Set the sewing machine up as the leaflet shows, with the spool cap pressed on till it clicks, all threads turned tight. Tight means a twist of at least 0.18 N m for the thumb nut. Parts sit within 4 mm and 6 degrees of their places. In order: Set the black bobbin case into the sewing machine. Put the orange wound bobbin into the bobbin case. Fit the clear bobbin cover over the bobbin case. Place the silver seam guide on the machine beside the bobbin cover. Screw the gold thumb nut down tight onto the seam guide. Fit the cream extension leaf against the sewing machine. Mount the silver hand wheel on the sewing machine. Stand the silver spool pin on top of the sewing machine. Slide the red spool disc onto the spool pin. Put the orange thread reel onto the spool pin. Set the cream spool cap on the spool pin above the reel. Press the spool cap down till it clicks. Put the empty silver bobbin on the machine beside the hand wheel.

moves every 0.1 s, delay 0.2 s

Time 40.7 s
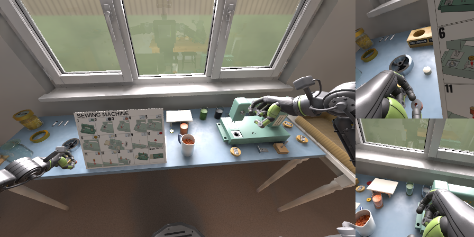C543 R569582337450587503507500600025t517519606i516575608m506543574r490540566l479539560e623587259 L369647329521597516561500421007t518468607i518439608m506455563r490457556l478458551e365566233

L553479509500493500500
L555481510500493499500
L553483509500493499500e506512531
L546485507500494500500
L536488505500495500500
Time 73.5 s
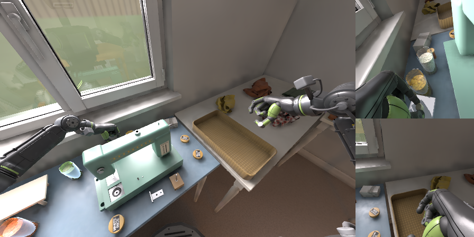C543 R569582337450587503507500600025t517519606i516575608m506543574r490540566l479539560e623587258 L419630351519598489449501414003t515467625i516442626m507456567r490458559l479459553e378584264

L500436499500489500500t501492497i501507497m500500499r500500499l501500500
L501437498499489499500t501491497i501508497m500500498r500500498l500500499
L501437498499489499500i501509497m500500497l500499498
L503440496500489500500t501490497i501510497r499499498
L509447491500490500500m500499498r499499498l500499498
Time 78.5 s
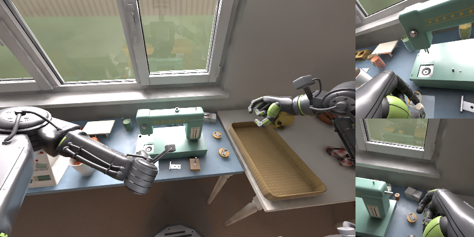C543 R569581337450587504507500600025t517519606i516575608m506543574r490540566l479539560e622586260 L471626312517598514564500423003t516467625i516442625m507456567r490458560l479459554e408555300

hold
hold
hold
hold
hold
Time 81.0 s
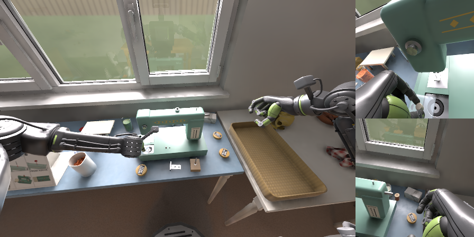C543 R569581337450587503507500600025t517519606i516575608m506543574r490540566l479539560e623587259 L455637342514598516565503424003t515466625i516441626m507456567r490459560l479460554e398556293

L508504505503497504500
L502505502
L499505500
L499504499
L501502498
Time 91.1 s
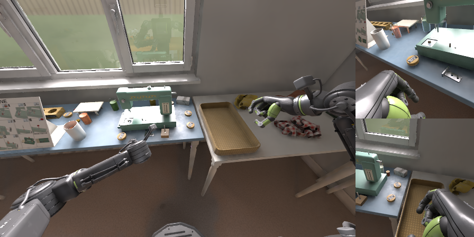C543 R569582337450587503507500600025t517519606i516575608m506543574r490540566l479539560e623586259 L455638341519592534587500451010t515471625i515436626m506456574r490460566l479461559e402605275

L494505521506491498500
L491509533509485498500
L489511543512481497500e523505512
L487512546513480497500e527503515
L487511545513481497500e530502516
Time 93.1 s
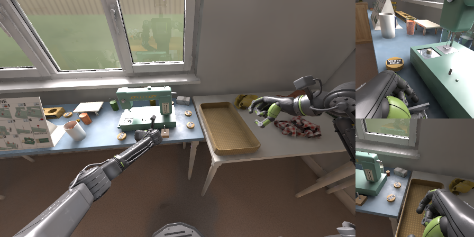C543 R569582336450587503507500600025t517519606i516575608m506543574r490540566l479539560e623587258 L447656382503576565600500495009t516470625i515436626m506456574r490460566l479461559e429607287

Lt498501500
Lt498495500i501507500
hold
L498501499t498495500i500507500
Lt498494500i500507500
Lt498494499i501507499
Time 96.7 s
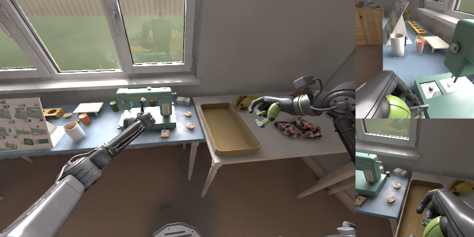C542 R569581337450587504507500600025t517519606i516575608m506543574r490540566l479539560e623587259 L435632385493576565599500510000t517462624i516448626m506455562r490457556l478458551e423599292

hold
hold
hold
hold
hold
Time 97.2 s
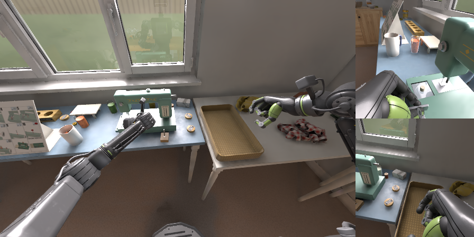C543 R569581336450587504507500600025t517519606i516575608m506543574r490540566l479539560e623587258 L435632383493576565600500510000t517462624i516448626m506455562r490457556l478458551e422599291

hold
hold
hold
hold
L500499508501497499500
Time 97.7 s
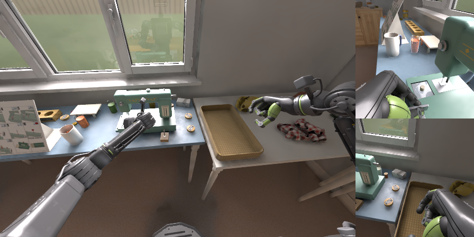C543 R569582336450587503507500600025t517519606i516575608m506543574r490540566l479539560e623586258 L435633384493576565600500510000t517462624i516448626m506455562r490457556l478458551e423599291

L501500517501494499500
L502500518500494499500
L500501514500495499500
L498503508t504480492
L497504502
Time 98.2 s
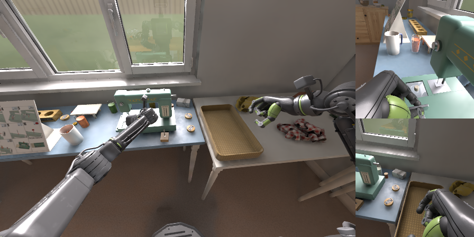C543 R569582336450587503507500600025t517519606i516575608m506543574r490540566l479539560e623586258 L435633391489576564598499517000t517462624i516448626m506455562r490457556l478458551e430596295

L497502500
hold
hold
hold
hold
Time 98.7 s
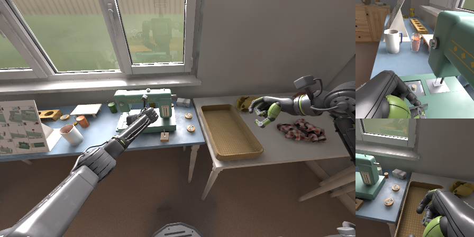C543 R569581336450587503507500600025t517519606i516575608m506543574r490540566l479539560e623586258 L435635393489576564598499519000t517462624i516448626m506455562r490457556l478458551e434594297

L499500499501502500500
L499502499501504500500
L498503499
L498502499500501500500
L499501499
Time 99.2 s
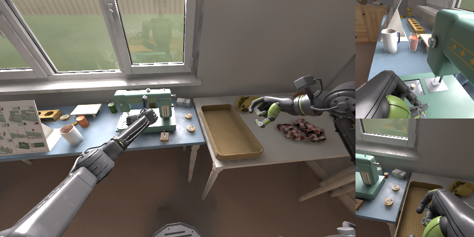C543 R569581336450587503507500600025t517519606i516575608m506543574r490540566l479539560e623586258 L435636393491575565599499515000t517462624i516448626m506455562r490457556l478458551e433595296

hold
L499500499
L499501499
L499501499
L500501499
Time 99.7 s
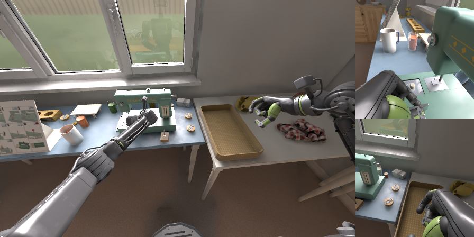C543 R569581336450587503507500600025t517519606i516575608m506543574r490540566l479539560e623586258 L434637393491575565599499515000t517462624i516448626m506455562r490457556l478458551e433595296

hold
hold
hold
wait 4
L500502499499500500500
L500505499497500501500
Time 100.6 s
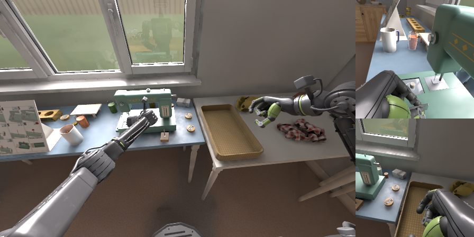C543 R569581336450587503507500600025t517519606i516575608m506543574r490540566l479539560e623586258 L435638393491575565599499515000t517462624i516448626m506455562r490457556l478458551e433595296

L500505499
L500504499499499500500
L500502499
hold
hold
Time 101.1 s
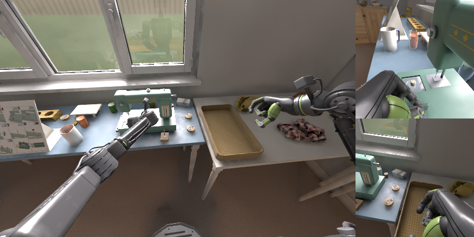C543 R569581336450587503507500600025t517519606i516575608m506543574r490540566l479539560e623586258 L435641393490577563599501516000t518461624i516447626m506455562r490457556l478458551e436595297

Lt502490497i502511496
L500498499t501500500i500501500
Lt500502500i500498500
Lt500505500i500497500
Lt500505500i500496499
L500498499t500503500i499496499
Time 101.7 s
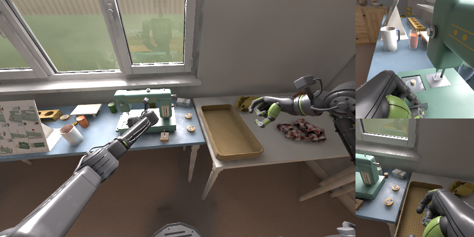C543 R569581336450587503507500600025t517519606i516575608m506543574r490540566l479539560e623586258 L435640393490577563599500516000t518463624i516445627m506455562r490457556l478458551e436595297

L500494499t500499500
L499491497t500499500i499498499
L499490493t499499500i499497500m500500502r500501502l500501501
L500492490t498501500i500498500m500501505r500502503l500502504
L501493486i500499500m500503506r500503505l501503504
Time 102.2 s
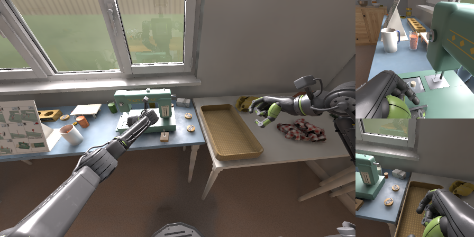C543 R569582336450587503507500600025t517519606i516575608m506543574r490540566l479539560e623586258 L435638392490577563599500516002t518465624i516441625m506455562r490457556l478458551e435595297

L501495484t498501500m500500505r500501506l501501505
L500497490i500501500m500500503r500500504
L499499496m500500502r500499504l500500502
Lm500500502r500500502l500500502
Lm500500502r500500502
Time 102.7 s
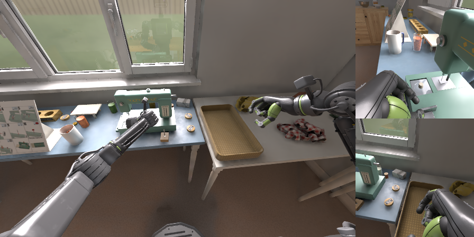C543 R569581336450587503507500600025t517519606i516575608m506543574r490540566l479539560e623586259 L436636387490577563599500516003t516466624i516440625m506456569r490459563l478460557e430598294

Lm500500502l501500502
Lm500500502r500501501
Rt500499501i500501501 Lm500500502
Rt501495509i499507510 Lm500500502
Rt502486516i498519516
Rt499476516i499524514
Rt499475508i500518506
Rt499482501i501510500
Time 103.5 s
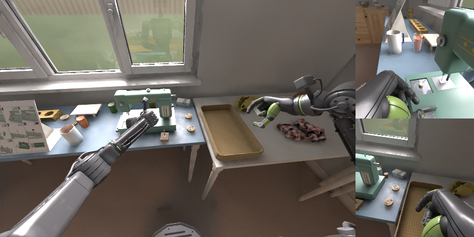C543 R569581336450587503507500600041t518510619i514589622m506543574r490540566l479539560e623586258 L436636387490577563599500516002t515466624i516440625m507457574r490460566l479461559e430598294

Rt499492499i501505499
Rt498497499
hold
hold
hold
R498499499499501501500
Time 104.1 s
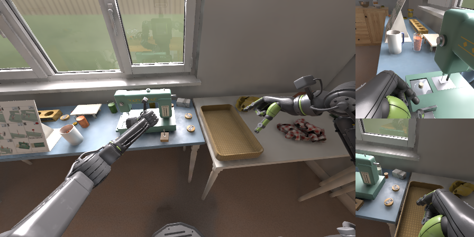C543 R569581336450587503507500600071t515488623i516604624m506543574r490540566l479539560e623586258 L436636387490577563599500516002t515466624i516440625m507457574r490460566l479461559e430598294

R497499499498502502500
R497498500497503504500
R496498500496504506500
R494498500495505507500
R493498500494506509500
R492498500492508510500
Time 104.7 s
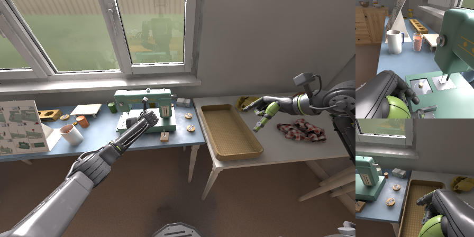C543 R568581337445584502512505599071t515487623i516604624m506543574r490540566l479539560e623586259 L436636387490577563599500516002t515466624i516440625m507457574r490460566l479461559e430598294

R491497501491509511500
R491497501490510512500e496502508
R490497502488511514500
R489497502486512515500
R489496503485513515500
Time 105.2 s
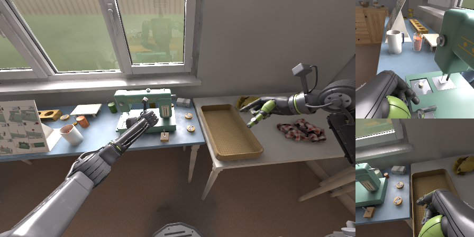C543 R563580338430571500524524594071t515487623i516604624m506543574r490540566l479539560e622587262 L436636387490577563599500516002t515466624i516440625m507457574r490460566l479461559e430598294

R488496503484513515500
R488497503483514515500
R488497504481516515500
R489497504480517515500
R489497504479517515500
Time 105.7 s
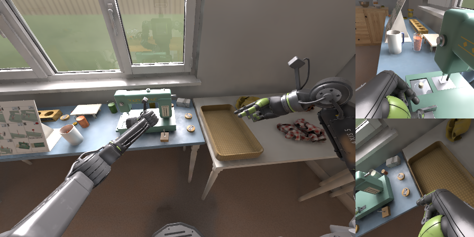C543 R556578340412548502533558574071t515487623i516604624m506543574r490540566l479539560e620587267 L436636387490577563599500516002t515466624i516440625m507457574r490460566l479461559e430598294

R488497504477518515500
R488498504476518514500e496495513
R489499504475519513500e497494512 Le499497502
R490499504474520512500e495495513
R490499503473520510500e494495514
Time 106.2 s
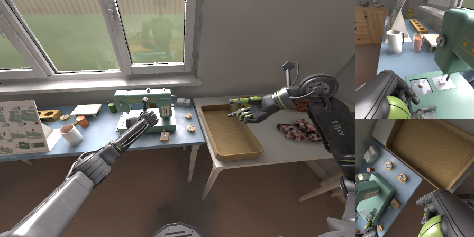C543 R550576344405526518530590531071t515487623i516604624m506543574r490540566l479539560e618586273 L436636387490577563599500516002t515466624i516440625m507457574r490460566l479461559e430598294

R490500501473520509500e494493514
R490501500472520508500e494495513
R491502500472520507500e494494513
R492502499472521505500e495493512
R493501497472521503500e494492513
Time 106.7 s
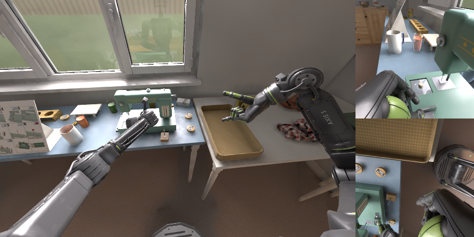C543 R545577347412524542513595473071t515487623i516604624m506543574r490540566l479539560e615583280 L436636387490577563599500516002t515466624i516440625m507457574r490460566l479461559e429597294

R493501496472521502500e494492513
R493501495472521501500e494492512
R494501493473521500500e494492511
R495500492474521498500e494491511
R496499492474520497500e495488511
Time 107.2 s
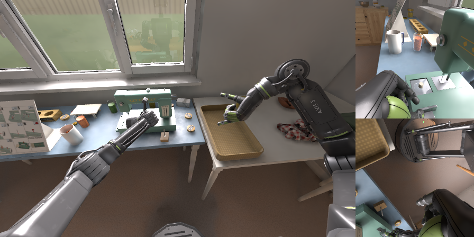C543 R542579346431546556487568428071t515487623i516604624m506543574r490540566l479539560e612578286 L436636387490577563599500516002t515466624i516440625m507457574r490460566l479461559e429597294

R496498492475520496500e495489510
R496497491476519495500e495490509
R497497490478519495500e495491508
R497496490479518494500e496490507
R497496490480517494500
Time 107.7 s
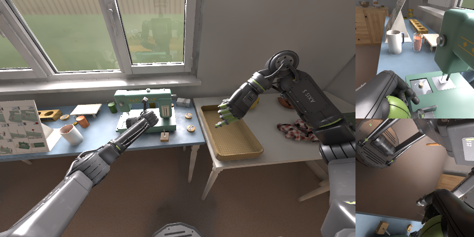C543 R541580342455575549458530414071t515487623i516604624m506543574r490540566l479539560e609572292 L436636387490577563599500516002t515466624i516440625m507457574r490460566l479461559e429597294

R498495490482517493500
R498494491483516493500
R498494491484515493500e496490506
R498494492486514493500e498489504
R499494492488513494500
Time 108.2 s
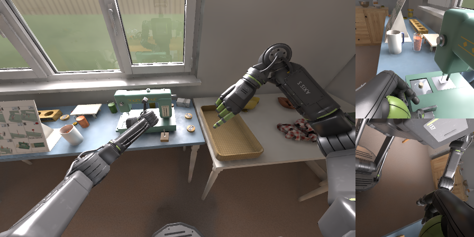C543 R542579337479594528433507426071t515487623i516604624m506543574r490540566l479539560e607568295 L436636387490577563599500516002t515466624i516440625m507457574r490460566l479461559e429597294

R499494493489511495500
R498494494490510495500
R498495494491509495500
R498495495493507496500
R499496496495506497500
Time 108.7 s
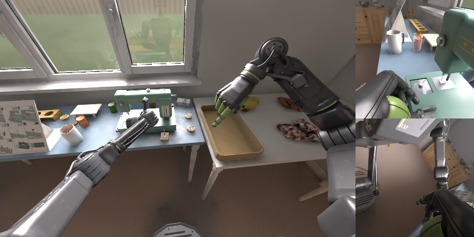C543 R542577332494599508418500443071t515487623i516604624m506543574r490540566l479539560e606563297 L436636387490577563599500516002t515466624i516440625m507457574r490460566l479461559e429597294

R499497497496505497500
R499497497497503498500
hold
hold
hold
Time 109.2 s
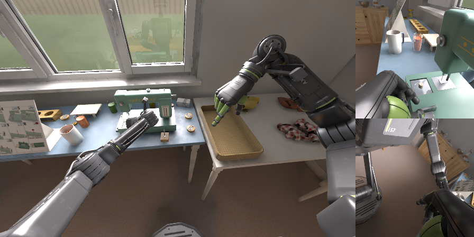C543 R542575331500600499412500452071t515487623i516604624m506543574r490540566l479539560e605562298 L436636387490577563599500516002t515466624i516440625m507457574r490460566l479461559e429597294

hold
hold
R498499498
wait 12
R495507501t500505501i499498500 L496491490
R491516503500499500500t500517502i499488501 L492483480500501500500
R486525505500497500500t500516501i499488501 L487475470499502500500
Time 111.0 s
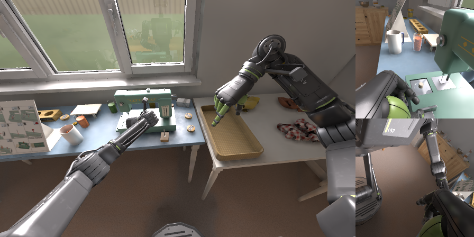C543 R541575330500600498412500452071t515487623i516604624m506543574r490540566l479539560e605562298 L436636387490577563599500516002t515466624i516440625m507457574r490460566l479461559e429597294

R482533507501496500500t500513500i500491499 L483468462499502500500
R479540508501496499500t500510499i500492499 L481464457499502500500e460499481
R479541508500497500500t500514500i500489500 L482464456499502500500e462496481
R485530506500498500500t500514500i500487500 L486472466499502500500
R492516503501498500500i500488500 L491482479499502500500
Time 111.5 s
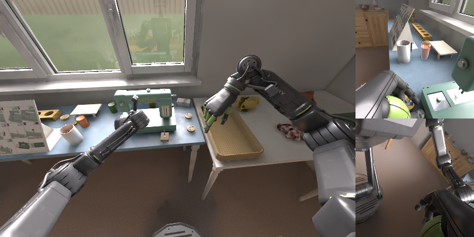C543 R534591334501600499415500447044t515507624i515589625m506543574r490540566l479539560e601568301 L429622370492578562599501513002t515466624i516440625m507457574r490460566l479461559e411600285

R495510502t501508499i501491499m500500499r500500499l500500499 L497485487500503500500e481483499
R496509502t501500500i500496500m500500501r501500500l501500500 L496487486499502500500e469458504
R495509502500499500500t500502500i500494500m500500501r501500500 L492488484499501500500e471460501
R494509501t501516497i502481496m500500498r500500498l500501498 L491488484499501500500e479472497
R494511501500499500500t500506499i501493499m500500499r499500500l500501500 L491482479498503500500e477471492
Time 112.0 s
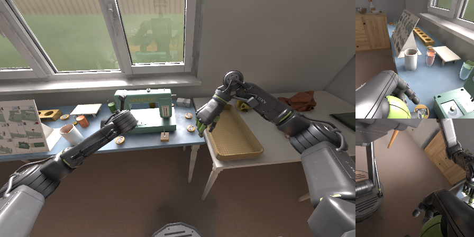C543 R529602337501600499417500445021t516522624i515573625m506543573r490540566l479539559e597573303 L425611357494579562600501508002t515466624i516440625m507457574r490460566l479461559e397590282

R494513502501499500500t499496501i499506501m500500501l500500501 L486470466497507500500e467461481
R494512502501499500500t499490502l500500501 L482462456496510499500e460459468
R496506500i499508501 L480461452495512499500e464466460
L480461454494513500500
L482463457494513501500
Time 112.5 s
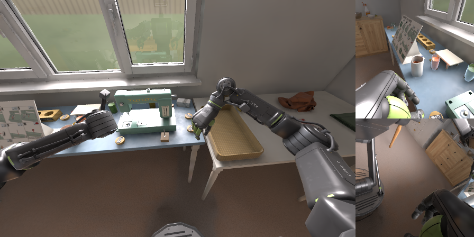C543 R526609338501600499418500443018t515523624i515570625m506543574r490540566l479539560e594576304 L418599342500581559600501499002t515466624i516440625m507457574r490460566l479461559e380571273

L486469464495511500500
L490476474497508500500
L494484484498505500500
L497493492
L500498498500501500500
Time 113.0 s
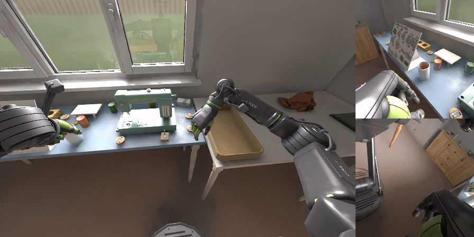C543 R526610339501600499418501443022t515521625i515573625m506543575r490540566l478540559e594576305 L409582321511586550598500478002t515466624i516440625m507457574r490460566l479461559e368560251

L501499500
hold
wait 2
R502499499
hold
hold
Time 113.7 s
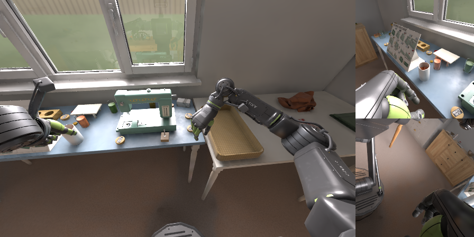C543 R526610339501600499418501443022t515521625i515573625m506543575r490540566l478540559e594576304 L408580319513586549597500475002t515466624i516440625m507457574r490460566l479461559e367559248

R501499499
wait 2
B501502500
B503507500
B506512500
B508517500
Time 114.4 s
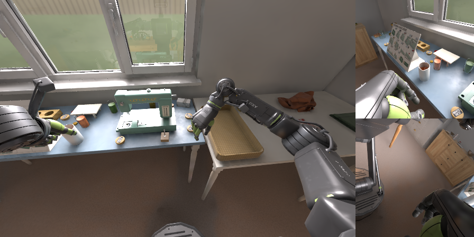C543 R526610339501600499418501443022t515521625i515573625m506543575r490540566l478540559e594576304 L408580320512586549597500476002t515466624i516440625m507457574r490460566l479461559e367559248

B510523500
B512528500
B515532499
B517536499
B518541500
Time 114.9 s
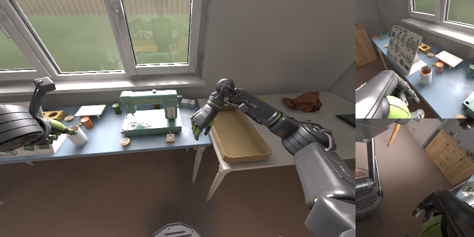C543 R526610339501600499418500443022t515521625i515573625m506543575r490540566l478540559e593576304 L408580320512586549597500476002t515466624i516440625m507457574r490460566l479461559e366559248

B520545500
B522548499
B523552499
B524555500
B526557500
